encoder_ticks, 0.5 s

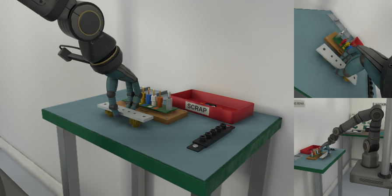R joints 48 -23 57 138 32 21 -12, 408 83 26, 0 0 -100, 100 -1 0, 29, tips 13 18 105, 20 59 106, 5 59 105. Torso joints 386. Base. Camera 39 -319 206, 72 64 -27, 67 -74 0
2591,1787,2701,3613,2406,2287,1913,29,13,18,105,20,59,106,5,59,105,386,0,0,2048

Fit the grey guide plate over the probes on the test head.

2591,1787,2701,3613,2406,2287,1913,11,14,31,102,19,52,104,5,53,103,386,0,0,2048
